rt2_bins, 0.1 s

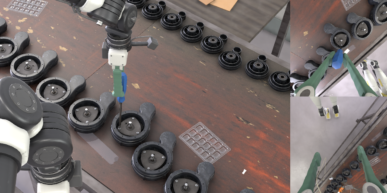R 424 85 405, 0 0 -100, 0 100 0, 124. L 569 580 178, -2 -14 -99, -18 -97 14, 23. Camera 503 -343 1241, 10 64 -77, 99 -12 3

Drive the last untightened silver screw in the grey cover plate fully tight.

0 128 128 128 128 128 128 0 129 128 128 128 123 93 255
